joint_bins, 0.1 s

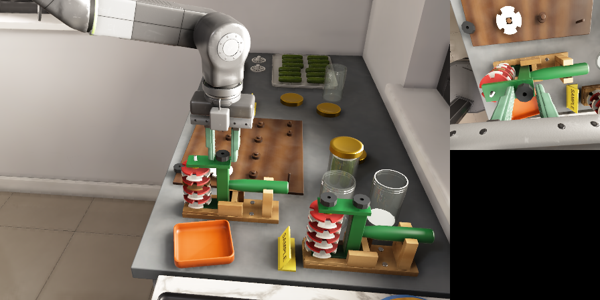R joints 31 47 59 0 75 122, 555 -367 148, 0 1 -100, 46 -89 -1, 33. Torso joints 426. Base. Camera 28 -770 596, 67 50 -55, 60 -80 -1

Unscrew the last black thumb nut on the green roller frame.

128 128 128 128 128 128 49 128 128 128 128
